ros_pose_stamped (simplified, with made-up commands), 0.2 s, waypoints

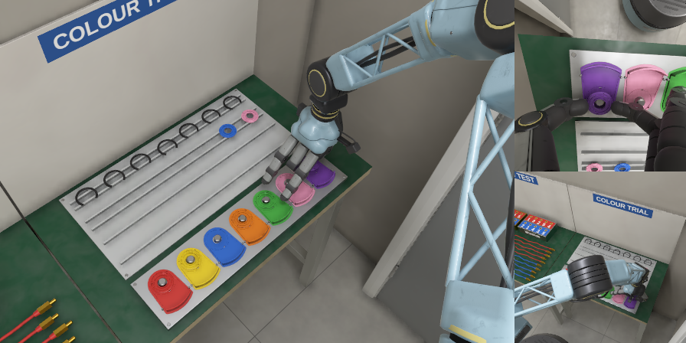R 644 -381 17, 0 3 -100, -14 99 3, 34, tips 0 -30 158, 30 118 163, 0 27 160, -30 118 162. Camera 186 172 951, 44 -38 -81, -58 -81 6
pose: {position: {x: 0.6440, y: -0.3806, z: 0.0175}, orientation: {x: -0.071, y: 0.997, z: 0.016, w: 0.001}}
gripper: {position: 0.0344}
thumb: {thumb_x: 0.0000, thumb_y: -0.0304, thumb_z: 0.1581}
index: {index_x: 0.0303, index_y: 0.1184, index_z: 0.1626}
middle: {middle_x: 0.0000, middle_y: 0.0273, middle_z: 0.1602}
ring: {ring_x: -0.0303, ring_y: 0.1180, ring_z: 0.1623}

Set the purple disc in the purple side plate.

pose: {position: {x: 0.6441, y: -0.3807, z: 0.0103}, orientation: {x: -0.071, y: 0.997, z: 0.016, w: 0.001}}
gripper: {position: 0.0319}
thumb: {thumb_x: 0.0000, thumb_y: -0.0295, thumb_z: 0.1579}
index: {index_x: 0.0303, index_y: 0.1204, index_z: 0.1610}
middle: {middle_x: 0.0000, middle_y: 0.0261, middle_z: 0.1600}
ring: {ring_x: -0.0303, ring_y: 0.1176, ring_z: 0.1629}
